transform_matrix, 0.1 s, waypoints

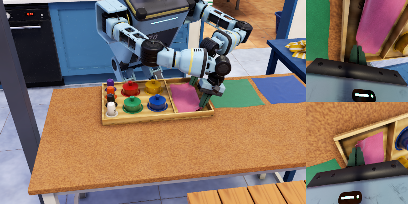R 588 -76 36, -14 -31 -94, -42 -84 34, 2. L 410 13 35, -15 -30 -94, -43 -84 34, 2. Base. Camera 1418 -899 838, -69 46 -57, 55 83 0
right matrix: 0.897 -0.419 -0.144 0.588 -0.443 -0.843 -0.306 -0.076 0.007 0.338 -0.941 0.036; gripper: 0.002
left matrix: 0.890 -0.431 -0.146 0.410 -0.455 -0.837 -0.304 0.013 0.008 0.337 -0.941 0.035; gripper: 0.002
base: 0.000 0.000 0.000

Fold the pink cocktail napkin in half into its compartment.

right matrix: 0.896 -0.420 -0.143 0.588 -0.444 -0.843 -0.303 -0.076 0.007 0.335 -0.942 0.037; gripper: 0.024
left matrix: 0.890 -0.431 -0.146 0.410 -0.455 -0.838 -0.302 0.012 0.008 0.335 -0.942 0.036; gripper: 0.024
base: -0.001 0.000 0.000
